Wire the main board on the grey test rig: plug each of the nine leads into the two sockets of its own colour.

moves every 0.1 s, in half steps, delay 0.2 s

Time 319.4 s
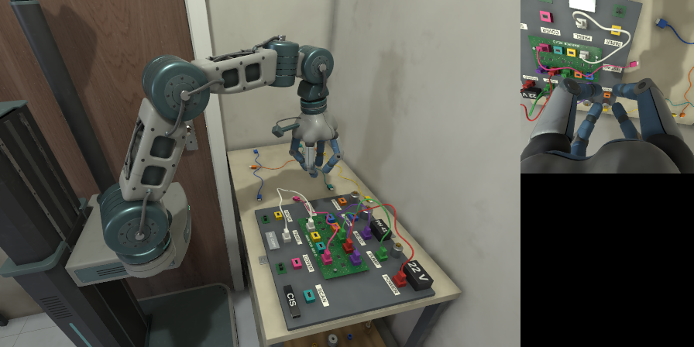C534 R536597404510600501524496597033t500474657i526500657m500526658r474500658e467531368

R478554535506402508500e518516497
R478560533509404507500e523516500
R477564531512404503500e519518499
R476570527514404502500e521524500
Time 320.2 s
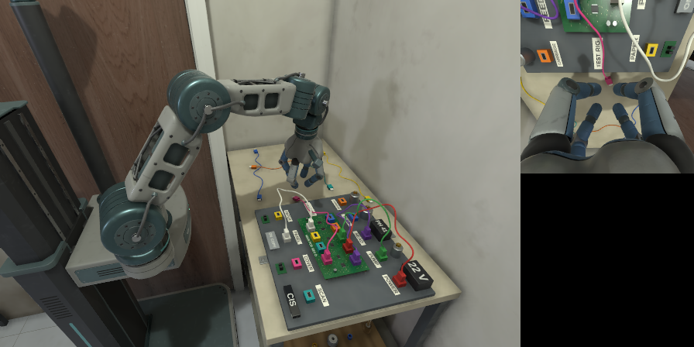C534 R526621418492599515409487540035t500473658i527500657m500527658r473500658e475540370

R499504502502492499500
R501498498
hold
hold
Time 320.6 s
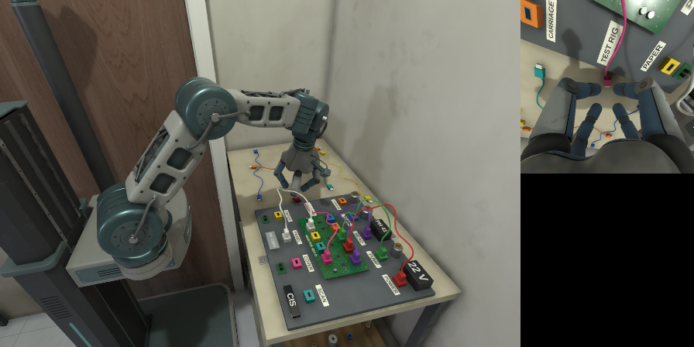C534 R525625420490598517403486519035t500473657i527500657m500527658r473500658e476542370

hold
R498514506500502500500
R495528509
R495532509500502500500
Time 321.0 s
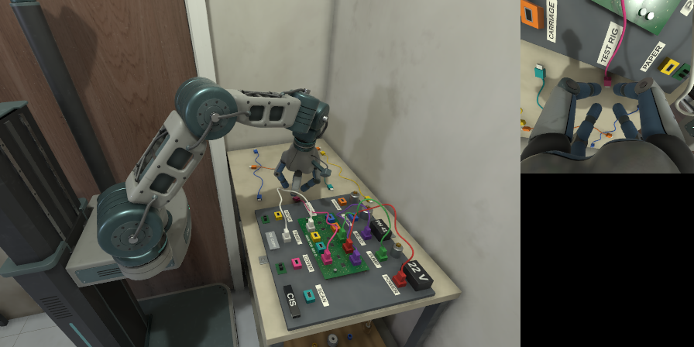C534 R525626420489598517403486519035t500473657i527500657m500527658r473500658e476542370

R497528503
R499524502
R500520500t500501500m500499500r501500500
R501516498t500503499i496500499m500494498r505500498
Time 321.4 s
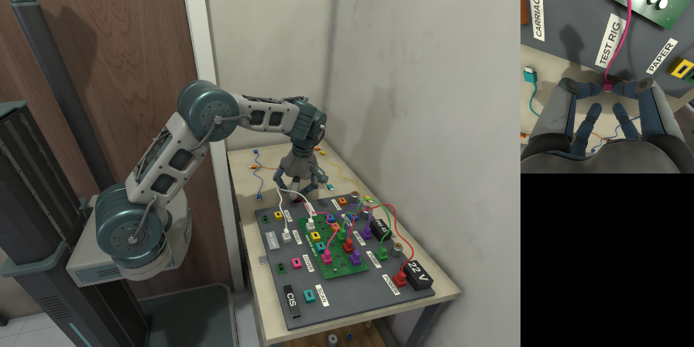C534 R524633422489598518403486520035t500473658i527500657m500527658r473500658e476544372

R504510495t500502500i497500500m500497500r503500500
R504508493t500502499i496500499m500495498r504500498
R504506493t500502500r503500499e499508496
Rt500501500i498500500m500497499r503500499e501510498
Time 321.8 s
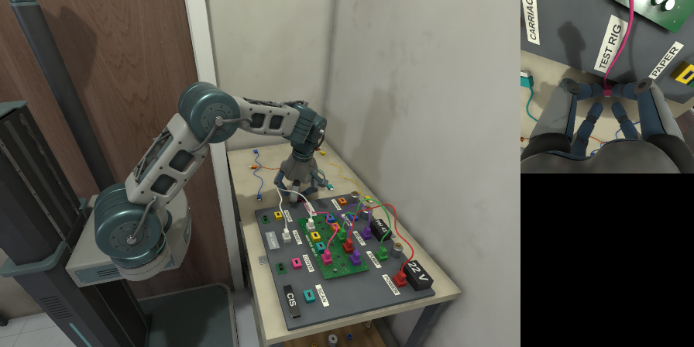C534 R524634421490598518403486520028t500477656i523500656m500524657r476500657e477544372

R501506496
Ri499500500r502500500
hold
R501504498
